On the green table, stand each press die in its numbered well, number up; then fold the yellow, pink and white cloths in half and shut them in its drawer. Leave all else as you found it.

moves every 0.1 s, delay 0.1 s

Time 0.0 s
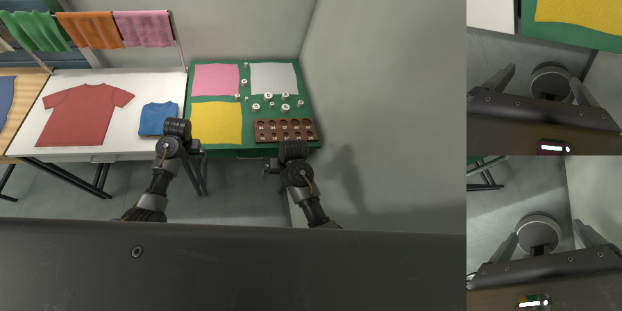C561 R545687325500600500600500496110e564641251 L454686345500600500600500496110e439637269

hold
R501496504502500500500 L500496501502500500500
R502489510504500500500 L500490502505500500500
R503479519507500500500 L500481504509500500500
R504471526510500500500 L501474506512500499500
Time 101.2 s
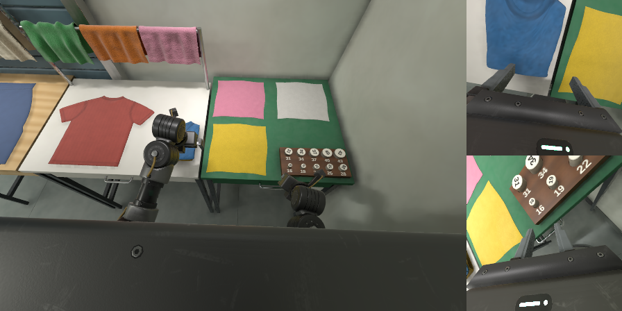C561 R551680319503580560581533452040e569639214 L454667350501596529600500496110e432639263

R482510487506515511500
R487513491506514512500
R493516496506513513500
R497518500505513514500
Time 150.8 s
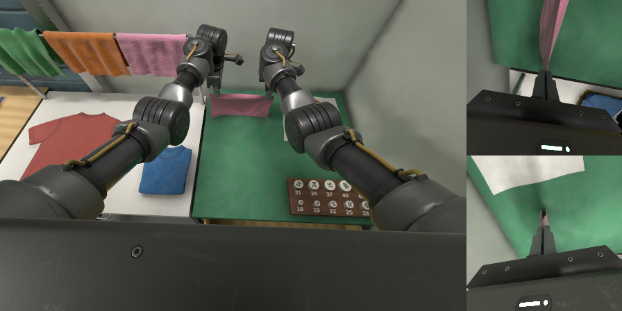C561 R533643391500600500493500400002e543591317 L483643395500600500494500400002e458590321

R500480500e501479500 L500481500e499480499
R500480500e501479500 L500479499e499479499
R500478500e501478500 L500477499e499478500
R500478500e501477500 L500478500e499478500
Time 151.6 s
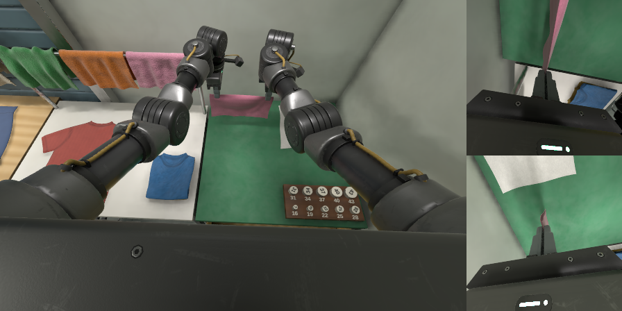C561 R533645391500600500493500400002e543592317 L483645395500600500494500400002e458590321

hold
hold
hold
hold
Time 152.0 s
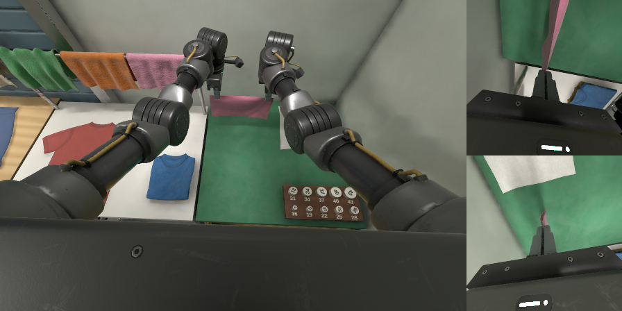C561 R533645391500600500493500400002e543592317 L483645394500600500494500400002e458591321

hold
L500499500
hold
hold
B499500500
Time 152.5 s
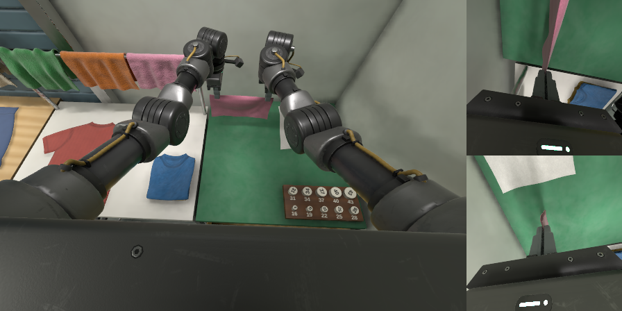C561 R533645391500600500493500400002e543592317 L483645395500600500494500400002e458590321

B491500500
B476500500
B460500500
R500495494 B449500500
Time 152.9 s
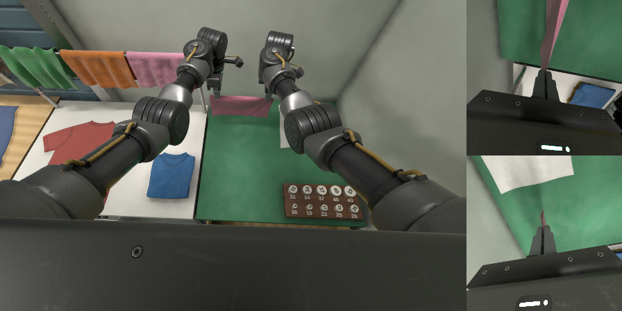C562 R533646390500600499493499400002e543592314 L483646393500600499494499400002e458590319

B443500500
B439500500
B443500500
B451500500
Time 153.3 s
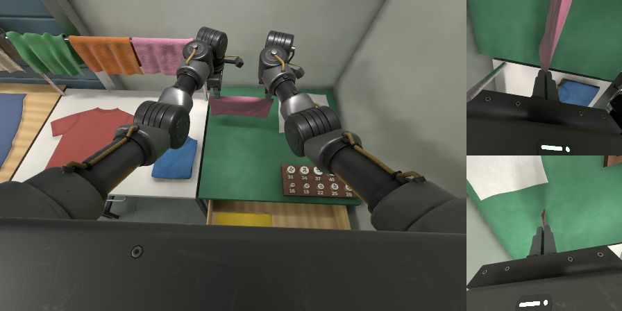C562 R533645390500600500493500400002e544593314 L483645393500600500494500400002e458592319

B465500500
L500507510499500500500 B482500500
hold
R500501502499500500500 L500501502
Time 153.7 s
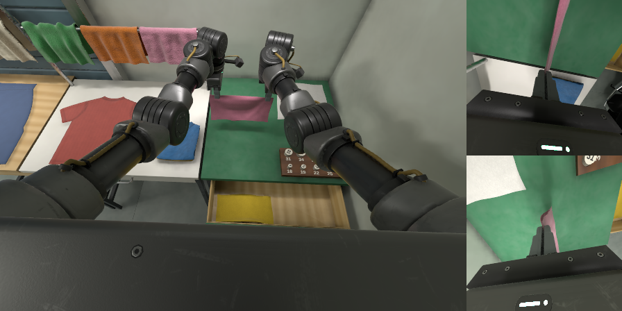C561 R533645392500600500493501400002e543592318 L483645395500600500494500400002e458591322

hold
hold
hold
hold
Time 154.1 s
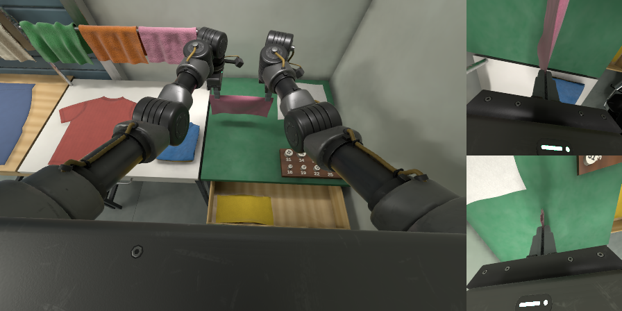C561 R533645391500600500493500400002e543591317 L483645394500600500494500400002e458591321

hold
hold
hold
hold
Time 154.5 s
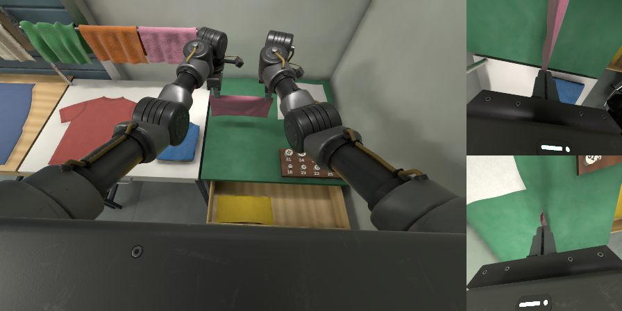C561 R533645391500600500493500400002e543591317 L483645394500600500494500400002e458591321

hold
hold
hold
hold
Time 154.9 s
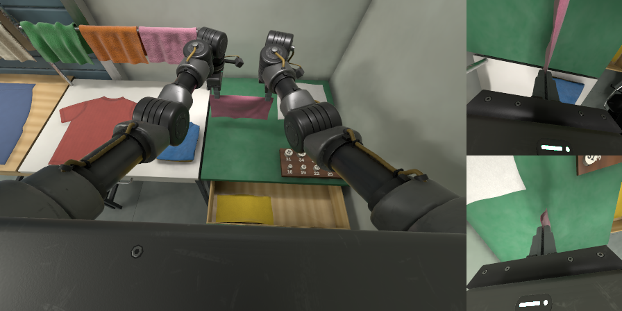C561 R533645391500600500493500400002e543591317 L483645395500600500494500400002e458591321

hold
hold
hold
hold
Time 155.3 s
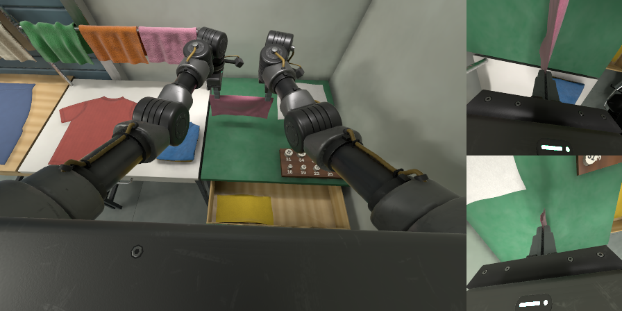C561 R533645391500600500493500400002e543591317 L483645394500600500494500400002e458591321

hold
hold
hold
hold
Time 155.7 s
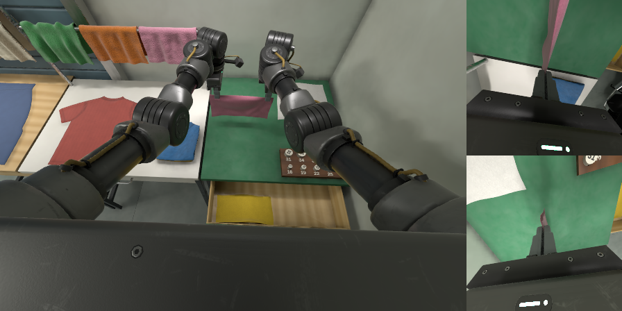C561 R533645391500600500493500400002e543591317 L483645394500600500494500400002e458591321

hold
hold
hold
hold
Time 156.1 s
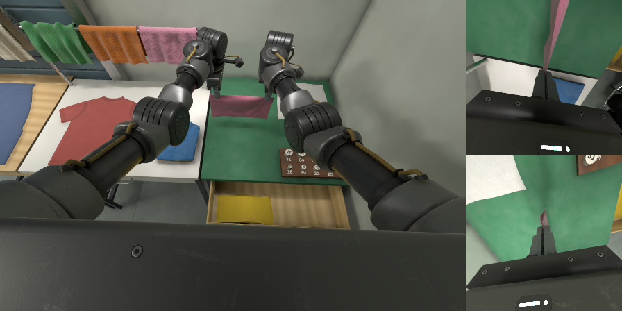C561 R533645391500600500493500400002e543591317 L483645394500600500494500400002e458591321

hold
hold
hold
hold
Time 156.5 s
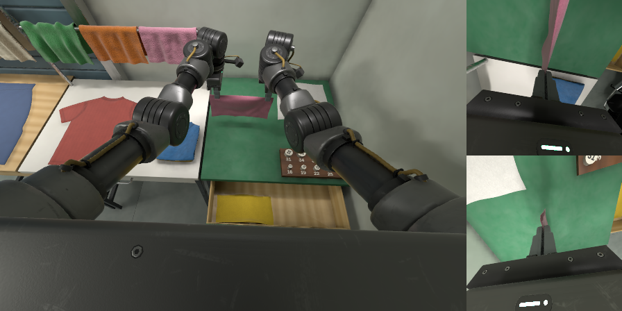C561 R533645391500600500493500400002e543591317 L483645394500600500494500400002e458591321

hold
R500502493501500500500 L499502493501500500500
R499504485502500500500 L498504485502500500500
R498507475503500500500 L497507475503500500500
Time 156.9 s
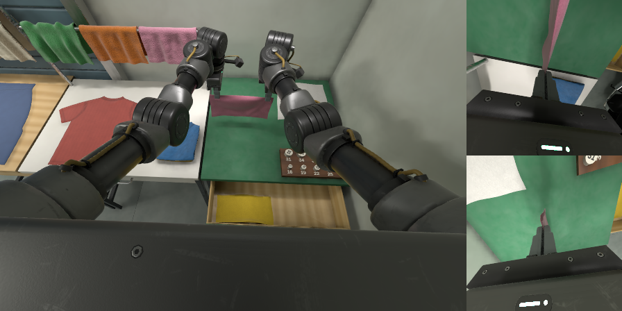C561 R533645391500600500493500400002e543592316 L483645394500600500494500400002e458592320

R496506470504499500500 L497507469504500500500
R496508466504499499500 L496509465504499500500
R496509466504500499500 L496509465504499500500
R496510466504500500500 L496509466504500500500
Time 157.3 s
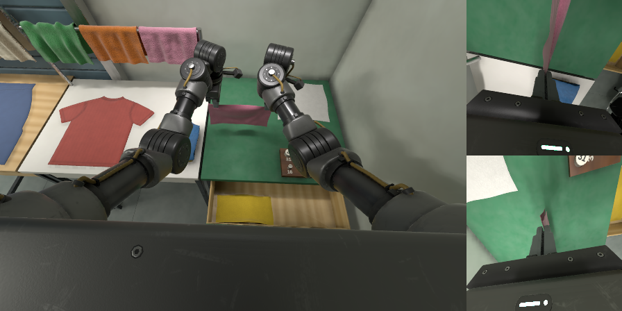C561 R531648380501600505494505400002e549607307 L482648383500600505494505400002e457609309

R497509466505500500500 L496509466504500500500
R497509465505499500500 L497509466504500500500
R497509465504499500500 L497509465505500500500
R498509466504499500500 L498509465505500500500
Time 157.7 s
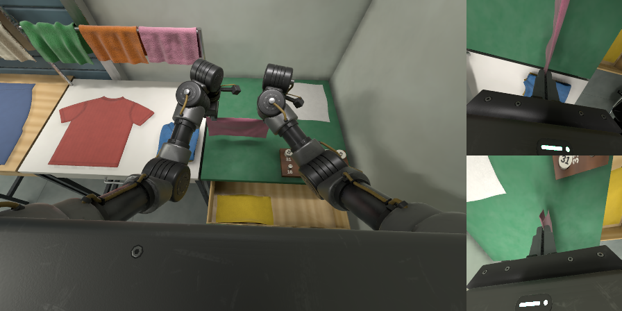C561 R530651367501599512494512401002e559619298 L480651370501599511494511401002e455621295

R500509467504500500500 L499509466504499500500
R502510466504500500500 L501510466504500500500
R503509466504500500500 L503510466504500500500
R503509467504500500500 L504510466504500499500
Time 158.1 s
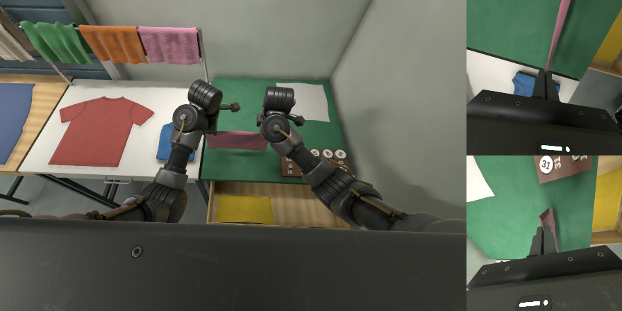C561 R530655354501598518495518402002e568625289 L480655357500598518495518402002e452630282

R503509467504500500500 L503509466504500499500
R504511466503500500500 L503510466504500500500
R505511467503500500500 L505511467503500500500
R507513468501500500500 L507513468501500500500
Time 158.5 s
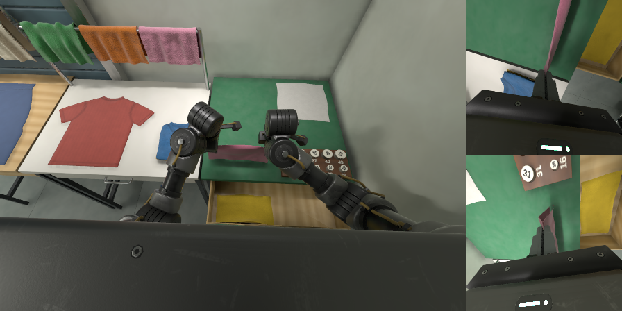C561 R531658341501597523495523403002e578629281 L481658344501597523495523403002e447636269

R509514469499500500500 L508515468499500500500
R510515469498500500500 L509516468498500500500
R510516469497500500500 L510516469497500500500
R509518470 L510517470497500500500
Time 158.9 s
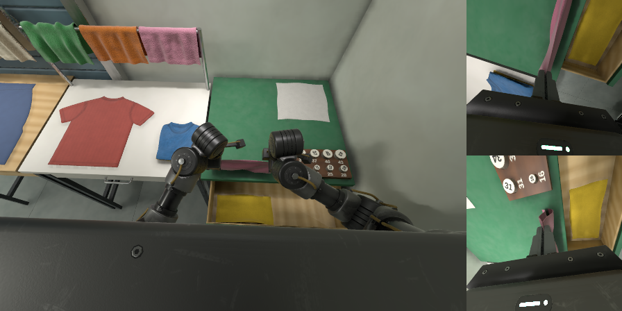C561 R534663329501597523495523403002e586631273 L484664332501597523495523403002e443639260

R508520474497500500500 L508519473497500500500
R507525480497500500500 L506525480497500500500
R504529487497500500500 L504529487497500500500
R501533493497500500500 L501534493497500500500
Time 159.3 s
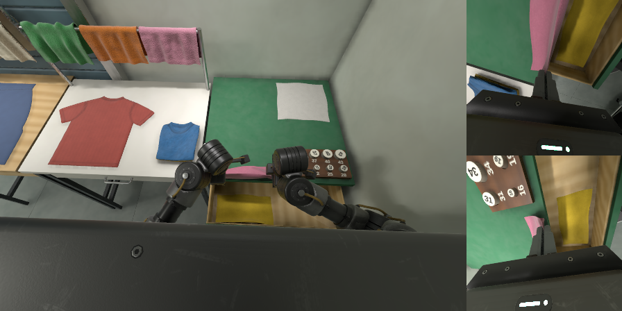C561 R537671319501598519495519402002e589634263 L487671322501598520495520402002e440641254

R500533497497500500500 L500534496497500500500
R499528498 L499529498
R500521498499500499500 L500521499498500500500
R500518497498500499500 L500518498498500500500
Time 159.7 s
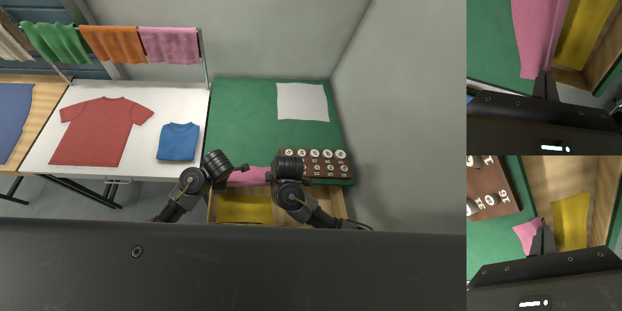C561 R537683317500599515495515401002e581639253 L488683319500599516495516401002e437641253

R501518496 L500517496498500500500
R500518494497500500500 L500518494498500500500
R500517492498500500500 L499517492497500500500
R499516491497500500500 L499516490497500500500
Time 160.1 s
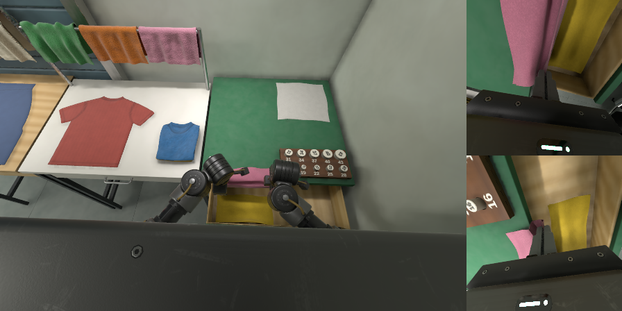C561 R537690315501599513495513401002e574640248 L488690318500599513495513401002e436641253

R499516489497500500500 L499516489497500500500
R500515489497500500500 L499515488497500500500
R499515487 L499515488497500500500
R500514487498500500500 L499514487
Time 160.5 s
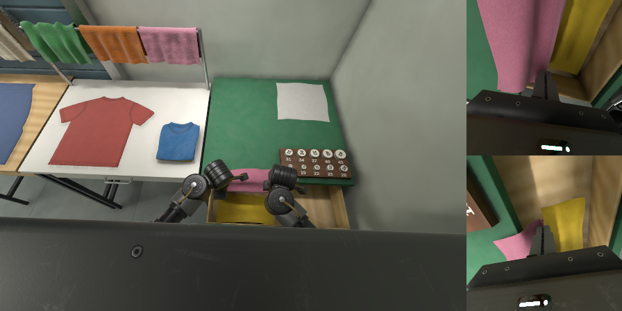C561 R537697312501600509495509401002e569641243 L487697314500600509495509401002e436641251

R499514486498500500500 L499514486498500500500
R499513486498500500500 L499513485498500500500
R499514485498500500500 L500513486498500500500
R500513486498500500500 L500513486498500500500
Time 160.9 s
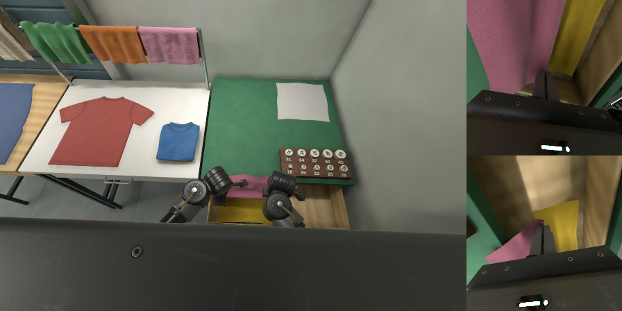C561 R537702306500600506495506400002e564642237 L487702309500600506495506400002e435642249

R500513485 L499513485498500500500
R499512485498500500500 L499512484498500500500
R499512484498500500500 L499512484498500500500
R500512485498500500500 L499512485498500500500
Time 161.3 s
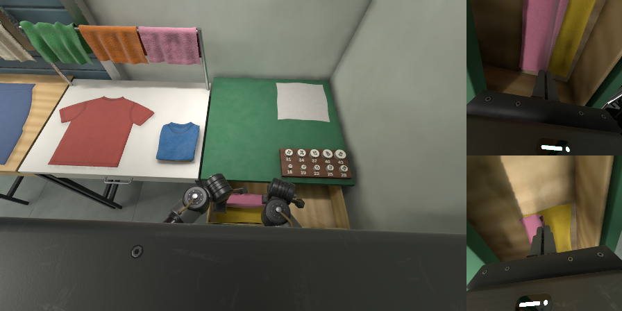C561 R536707301500600504495504400002e560642231 L487707303500600504495504400002e433642247

R499512484498500500500 L499512485498500500500
R499511484498500500500 L499512484498500500500
R499511484498500500500 L500511484498500500500
R500507490 L500507490
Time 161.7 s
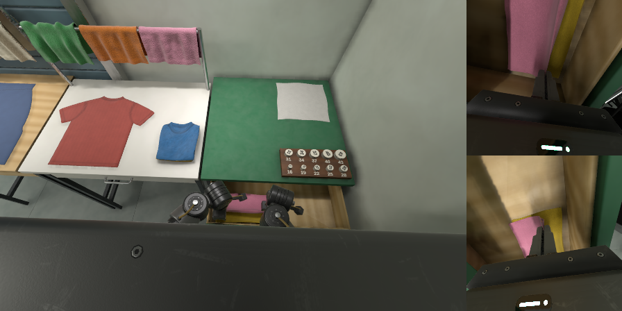C561 R536712295500600501495501400002e557641226 L487712298500600501495501400002e432642244

R500503495499500500500
R500500500 L499500500
R500500501
hold
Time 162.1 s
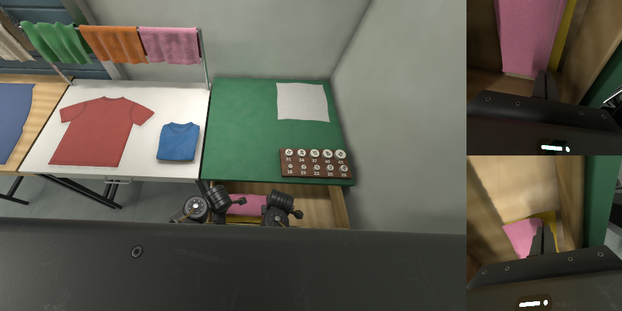C561 R536713292500600500495500400002e555641224 L487714295500600500495500400002e431642243

L500500500
R500500500500500500540 L500500500500500500540
hold
hold
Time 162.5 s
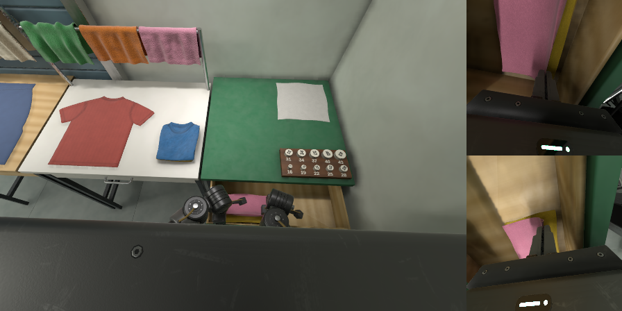C561 R536713292500600500495500400002e555641225 L486714295500600500495500400002e431642243

hold
hold
hold
hold
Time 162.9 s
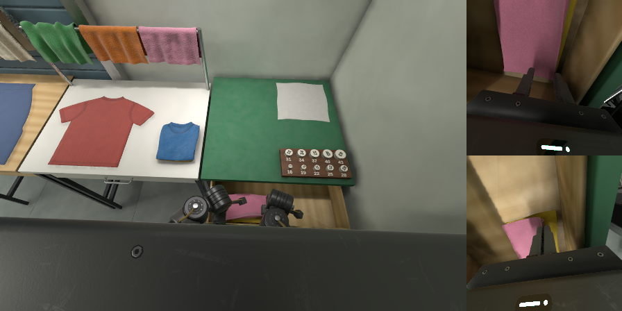C561 R536713292500600500495500400005e555641224 L486714295500600500495500400042e431642243

hold
hold
hold
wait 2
R500489501 L500490500
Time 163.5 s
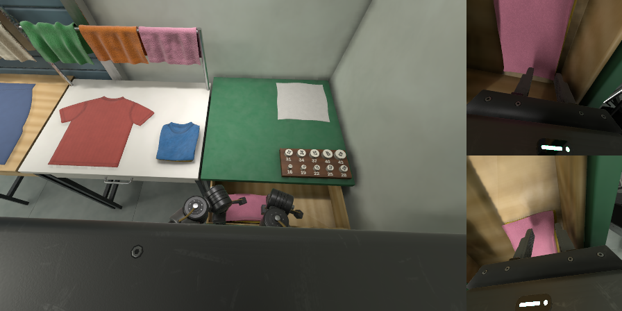C561 R536713292500600500495500400042e555641225 L486714295500600500495500400042e431642243

R500477502 L500479501
R500462503 L501466502
R500455503 L501458502
R501451502 L501453502
